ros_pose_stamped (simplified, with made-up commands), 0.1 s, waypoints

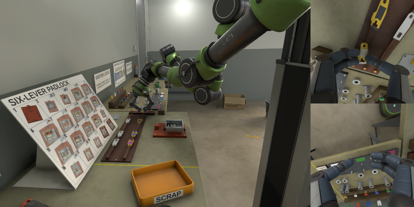R 331 -571 107, 0 0 -100, 17 98 0, 34, tips 0 -26 130, 12 25 131, -12 25 131. L 478 -320 37, 0 0 -100, 96 27 0, 11, tips 0 15 129, 12 -13 130, -12 -13 130. Base. Camera 330 602 372, 8 -95 -30, -100 -8 -2
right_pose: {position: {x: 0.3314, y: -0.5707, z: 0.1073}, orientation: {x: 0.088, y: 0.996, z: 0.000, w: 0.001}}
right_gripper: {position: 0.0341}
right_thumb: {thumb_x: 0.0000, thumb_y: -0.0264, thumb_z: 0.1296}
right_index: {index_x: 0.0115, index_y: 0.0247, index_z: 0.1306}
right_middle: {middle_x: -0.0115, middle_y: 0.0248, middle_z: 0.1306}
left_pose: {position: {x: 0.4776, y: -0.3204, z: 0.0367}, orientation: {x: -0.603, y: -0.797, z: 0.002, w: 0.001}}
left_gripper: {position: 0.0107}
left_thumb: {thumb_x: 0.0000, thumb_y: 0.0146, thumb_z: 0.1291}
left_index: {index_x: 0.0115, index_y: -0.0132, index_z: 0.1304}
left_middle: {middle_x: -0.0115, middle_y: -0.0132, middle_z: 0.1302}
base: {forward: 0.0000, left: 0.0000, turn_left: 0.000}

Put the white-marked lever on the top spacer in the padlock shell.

right_pose: {position: {x: 0.3311, y: -0.5710, z: 0.1078}, orientation: {x: 0.092, y: 0.996, z: -0.002, w: 0.005}}
right_gripper: {position: 0.0333}
right_thumb: {thumb_x: 0.0000, thumb_y: -0.0260, thumb_z: 0.1303}
right_index: {index_x: 0.0115, index_y: 0.0244, index_z: 0.1305}
right_middle: {middle_x: -0.0115, middle_y: 0.0237, middle_z: 0.1303}
left_pose: {position: {x: 0.4023, y: -0.2449, z: 0.0540}, orientation: {x: -0.648, y: -0.762, z: 0.000, w: 0.000}}
left_gripper: {position: 0.0000}
left_thumb: {thumb_x: 0.0000, thumb_y: 0.0108, thumb_z: 0.1270}
left_index: {index_x: 0.0115, index_y: -0.0105, index_z: 0.1294}
left_middle: {middle_x: -0.0115, middle_y: -0.0113, middle_z: 0.1292}
base: {forward: 0.0001, left: 0.0000, turn_left: 0.000}
